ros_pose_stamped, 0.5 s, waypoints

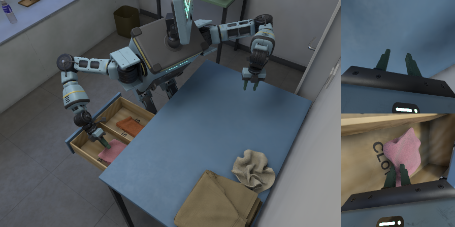R 205 -503 707, 59 24 -77, 72 28 64, 12. L 467 267 931, 1 -1 -100, 63 78 0, 41. Base. Camera 1080 -635 1962, -53 34 -77, 56 83 -3
right_pose: {position: {x: 0.2055, y: -0.5034, z: 0.7071}, orientation: {x: 0.532, y: 0.777, z: 0.281, w: 0.187}}
right_gripper: {position: 0.0124}
left_pose: {position: {x: 0.4674, y: 0.2673, z: 0.9308}, orientation: {x: 0.335, y: 0.942, z: -0.001, w: 0.007}}
left_gripper: {position: 0.0412}
base: {forward: 0.0000, left: 0.0000, turn_left: 0.000}

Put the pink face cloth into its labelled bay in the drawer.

right_pose: {position: {x: 0.1954, y: -0.5071, z: 0.6985}, orientation: {x: 0.531, y: 0.775, z: 0.286, w: 0.189}}
right_gripper: {position: 0.0075}
left_pose: {position: {x: 0.4676, y: 0.2673, z: 0.9307}, orientation: {x: 0.335, y: 0.942, z: -0.001, w: 0.007}}
base: {forward: -0.0001, left: 0.0000, turn_left: 0.000}
